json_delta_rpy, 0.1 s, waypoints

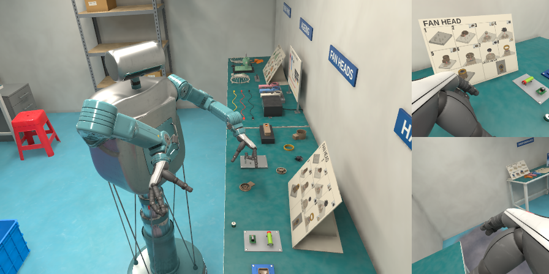R 429 -283 394, 83 -9 -55, -15 -99 -6, 96, tips 15 -12 123, 21 106 124, 4 106 125. L 385 270 178, 6 -63 -78, -94 -29 17, 70, tips 15 11 123, 16 -104 124, 6 -44 74. Base. Camera 952 -842 1045, -50 71 -50, 84 54 -7

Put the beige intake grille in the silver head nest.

{"right": {"position": {"x": 0.3, "y": 0.3, "z": 0.0}}, "left": {"position": {"x": 17.5, "y": 26.0, "z": -12.3}, "rotation": {"roll": -0.2, "pitch": 0.2, "yaw": 0.6}, "grip": 0.56, "thumb": {"thumb_x": 0.0, "thumb_y": -11.4, "thumb_z": 0.6}, "index": {"index_x": 0.0, "index_y": 12.1, "index_z": 0.6}, "middle": {"middle_x": 0.0, "middle_y": 0.0, "middle_z": -0.1}}, "base": {"forward": 0.0, "left": -0.5, "turn_left": 0.0}}
